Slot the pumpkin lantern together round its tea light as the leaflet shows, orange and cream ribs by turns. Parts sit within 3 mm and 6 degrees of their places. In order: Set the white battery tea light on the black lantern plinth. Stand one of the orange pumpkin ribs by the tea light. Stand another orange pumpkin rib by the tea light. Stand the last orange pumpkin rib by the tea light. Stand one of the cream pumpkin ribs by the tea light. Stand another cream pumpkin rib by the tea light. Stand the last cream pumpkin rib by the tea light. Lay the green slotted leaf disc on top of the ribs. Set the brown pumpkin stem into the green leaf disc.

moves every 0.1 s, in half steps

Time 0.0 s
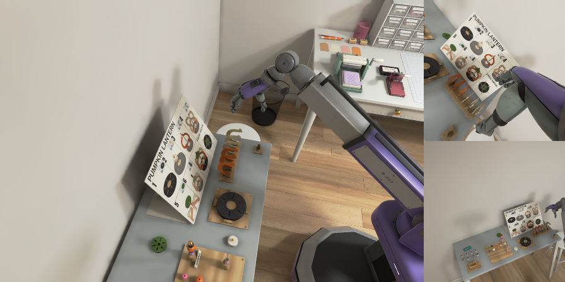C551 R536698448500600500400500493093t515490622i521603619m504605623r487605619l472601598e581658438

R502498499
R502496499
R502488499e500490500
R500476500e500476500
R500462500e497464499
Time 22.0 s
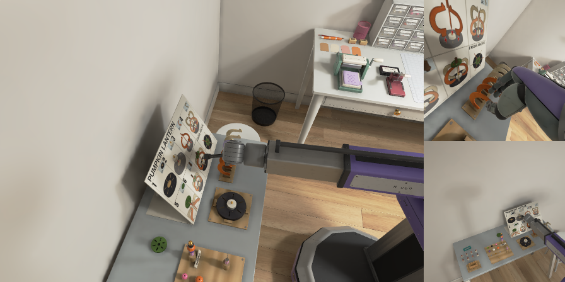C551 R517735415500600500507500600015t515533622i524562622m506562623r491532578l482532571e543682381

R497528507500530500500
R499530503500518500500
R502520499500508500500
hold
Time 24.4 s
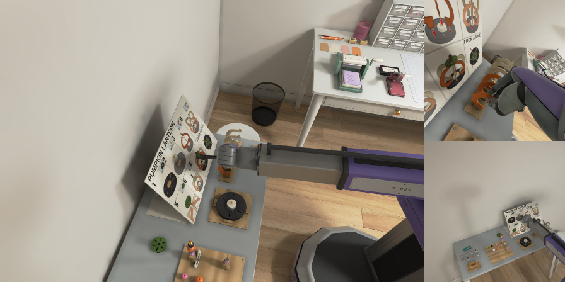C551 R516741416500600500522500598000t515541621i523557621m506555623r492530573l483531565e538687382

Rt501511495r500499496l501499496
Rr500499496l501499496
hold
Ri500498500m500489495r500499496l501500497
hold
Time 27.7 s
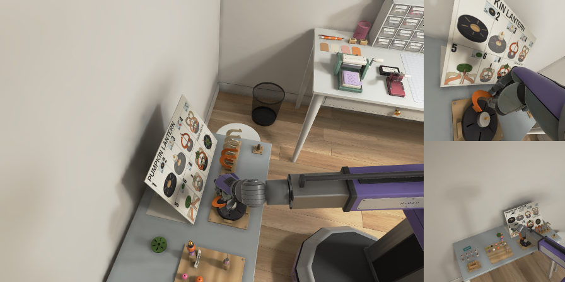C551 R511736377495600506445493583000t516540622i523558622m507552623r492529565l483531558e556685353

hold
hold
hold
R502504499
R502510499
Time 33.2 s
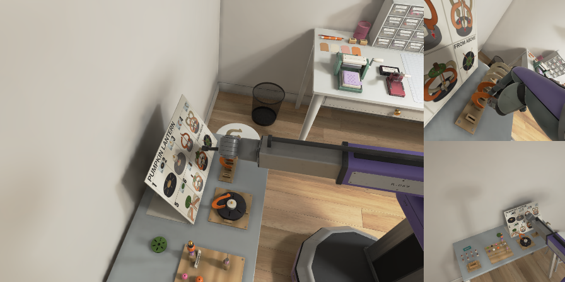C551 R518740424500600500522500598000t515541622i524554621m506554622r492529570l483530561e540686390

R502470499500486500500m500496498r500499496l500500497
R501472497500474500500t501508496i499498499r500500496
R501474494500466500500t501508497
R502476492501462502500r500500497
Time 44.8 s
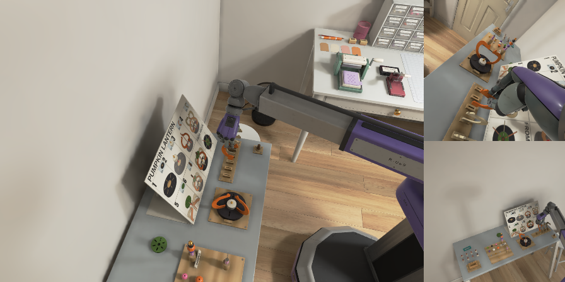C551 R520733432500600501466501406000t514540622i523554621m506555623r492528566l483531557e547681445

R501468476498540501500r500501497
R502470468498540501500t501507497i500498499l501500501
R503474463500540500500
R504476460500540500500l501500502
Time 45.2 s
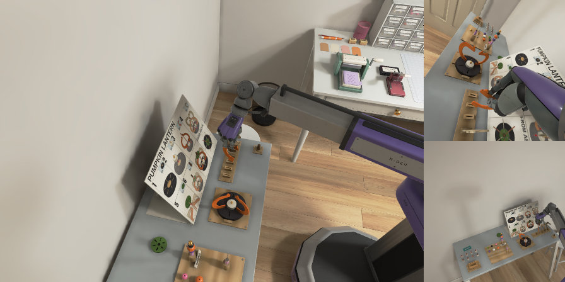C551 R520727427500600500441500419000t514540622i524554621m506555623r492529565l483531557e554676437

R503480456501540502500
R501484452501540502500r500500499
R502490447501538502500
R503492444498538501500
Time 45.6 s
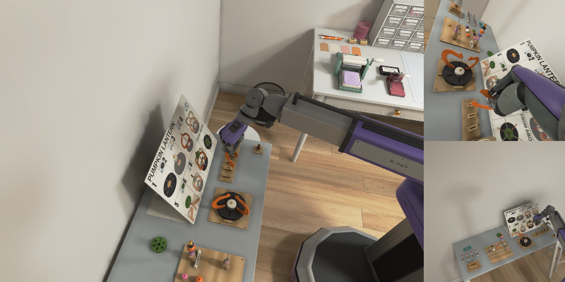C551 R521724418500600501422500438000t514540622i524554621m506555623r492529565l483531557e561673424

R505498443498540501500
R506500445500540500500
R505504443501540502500
R503508444501540502500
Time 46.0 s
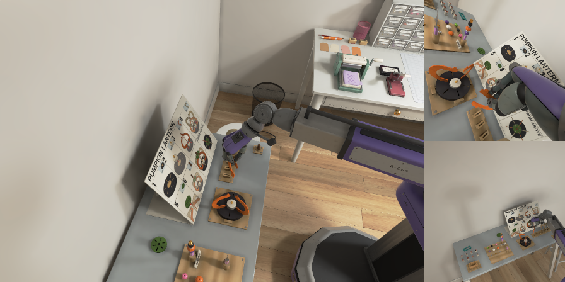C551 R521725407500600500408500461000t515540622i524554621m506555623r492529565l483531557e568673409

R504512446501540502500
R505514447500538500500
R506514452500538500500
R504516457500540500500
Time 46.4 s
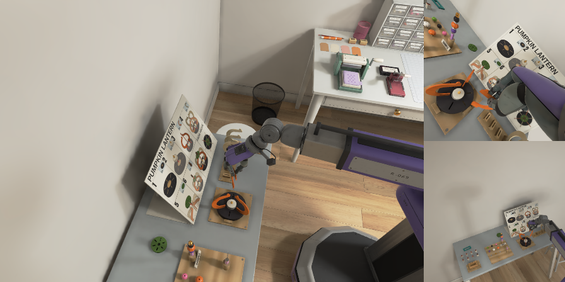C551 R522728395500600500400500491000t515540622i524554621m506555623r492529565l483531557e572676394

R504516465501540502500
R504516472501538502500
R504518479500536500500
R502518487500530500500
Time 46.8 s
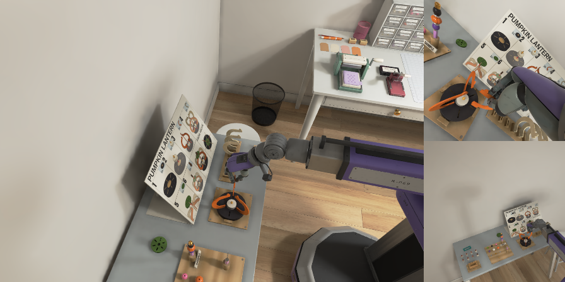C551 R523732390500600500401500516000t515540622i524554621m506555623r492529565l483531557e575679383

R503512493500520500500
R502504499
hold
hold
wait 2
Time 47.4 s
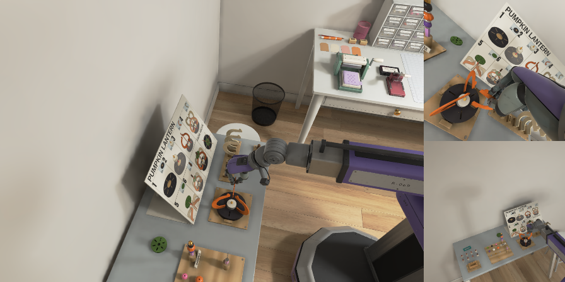C551 R523733390500600500403500522000t515540622i524554621m506555623r492529565l483531557e575680380

R503500501
hold
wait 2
R501504502502504499500
R501510502503508501500
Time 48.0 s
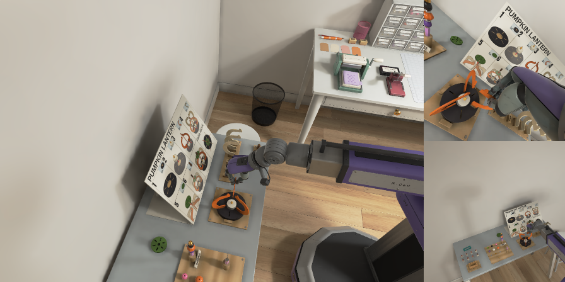C551 R523734390500600501403500523000t515540622i524554621m506555623r492529565l483531557e575680380

R501512502503508501500
R503508501
R503506501
R501506502
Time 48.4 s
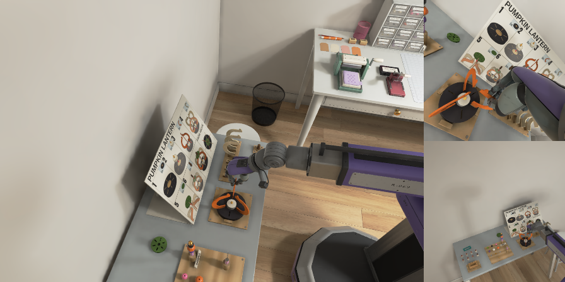C551 R523735390500600502404499526000t515540622i524554621m506555623r492529565l483531557e575682379

R501508502
R501508502
hold
hold
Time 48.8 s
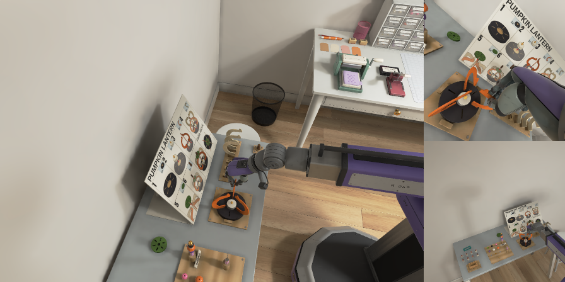C551 R523737390500600502404499526000t515540622i524554621m506555623r492529565l483531557e575684379

hold
R502504499
R502510499
R500512500
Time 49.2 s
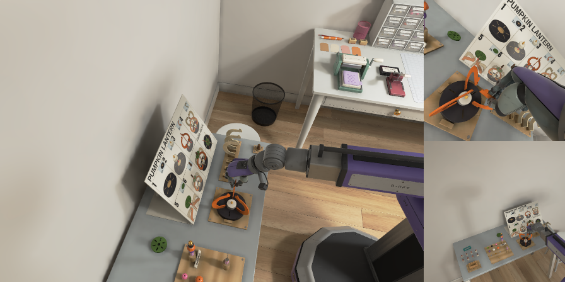C551 R523739390500600502404499526000t515540622i524554621m506555623r492529565l483531557e575684379

R501510502
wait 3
R500500500t501505498r500500499
Rt500502500i500499500m500499500l500500501
Rt500499500i500501500m500501500r500500499l500500499
Rr499500500l500500499
Rm500501500r499500500l501500500
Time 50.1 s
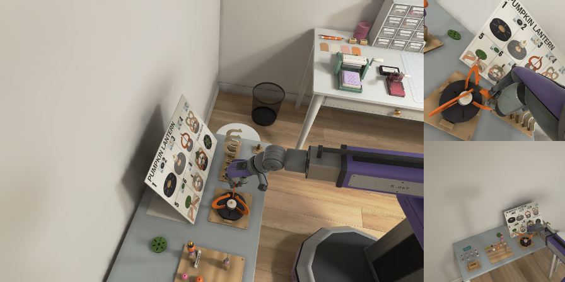C551 R523740390500600502404499526002t514538622i524555621m506556623r492529565l483531556e575686379

R501498502500498500500t500499500i500501501m500502500r500500501l500500501
R502484503500488500500t500497500i500503501m500503500r501500500
R501468506500476500500t500493500i500508502m500506500r500500503l500500502
R499462514500466500500t501495500l500500508
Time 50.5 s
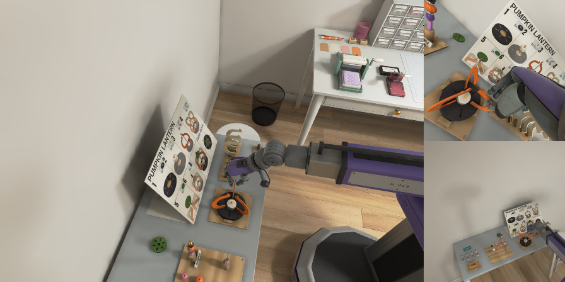C551 R523736391500600502401499516011t514534622i524560622m506560623r492529567l483531558e575684381

R499464524500460500500r499502509l500500505
R500468535498458501500l500501508
R500468542498456501500m500501500r499502506l500501505
R500470549499456498500r500501504l499501506
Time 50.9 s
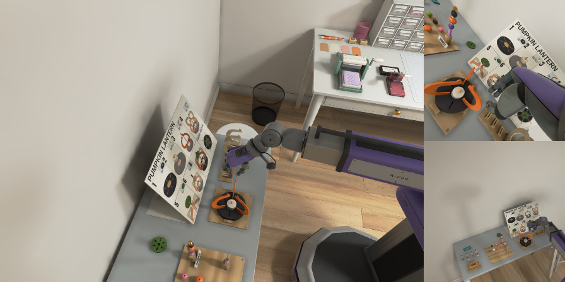C551 R523730398499600502401499487015t515532622i524563623m506562623r491531576l483532567e574678393

R499472555499458498500l500501502
R497476560500458500500r500500501l500501502
R499480564498458501500l500500502
R500486568500456500500l500500502
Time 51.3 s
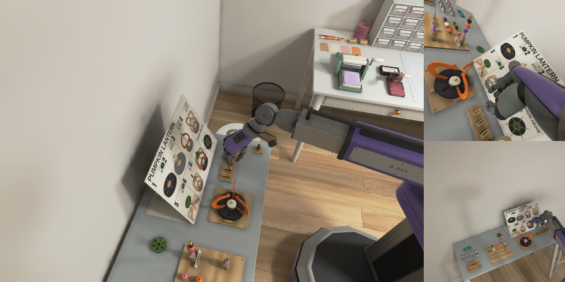C551 R522726409499600501409499459016t515532622i524563623m506563623r491531578l482532569e569675409

R501490570499456498500
R502496572499458498500
R502502572499458498500
R503508569500458500500
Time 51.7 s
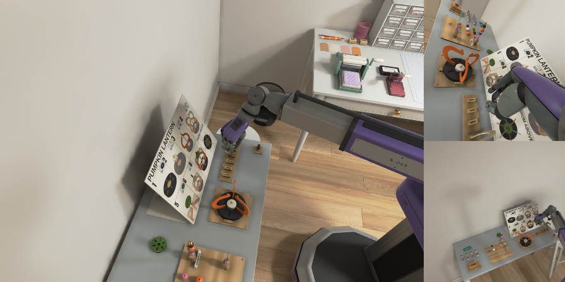C551 R522725421499600501422500437016t515532622i524563623m506563623r491531578l482532570e563674428

R502512567500458500500
R503516562500458500500
R503520559501458497500
R503526550501458497500
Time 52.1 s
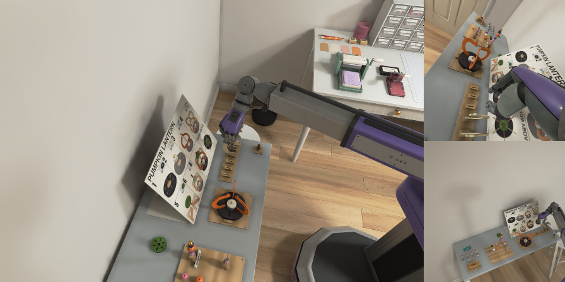C551 R522729435499600500446500416016t515532622i524563623m506563623r491531578l482532570e556677444

R504530545501456497500
R502534534500456500500
R502536522500460500500
R501538513500470500500
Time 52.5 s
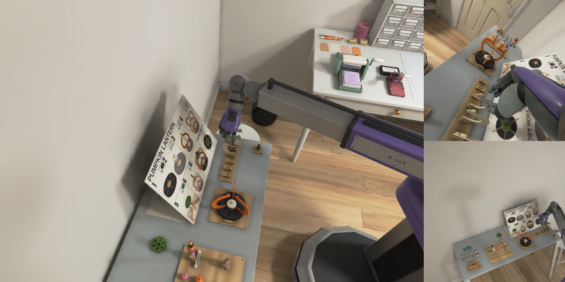C551 R522736442499600500472500404016t515532622i524563623m506563623r491531578l482532570e548683454

R501538506501480497500
R503526501
hold
hold
hold
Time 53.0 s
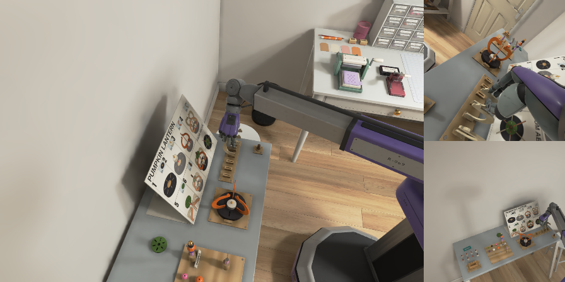C551 R523741442500600500478500402016t515532622i524563623m506563623r491531578l482532570e545688455

hold
hold
R499496498
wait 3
R503498498t500502500i500497499m500498500
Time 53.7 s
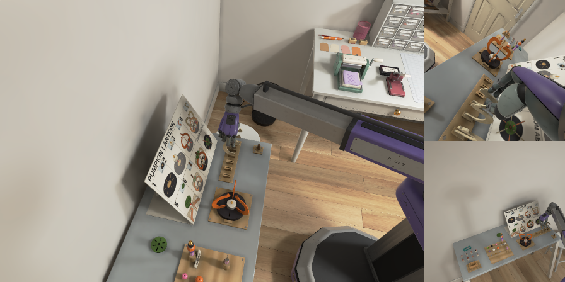C551 R522741442500600500478500402016t515532622i524563623m506563623r491531578l482532570e545687455

Rt500505500i500494499m500495500
Ri500496499m500495500
Rt500504500i500499500m500495500
Rt500504500i500498500m500495500
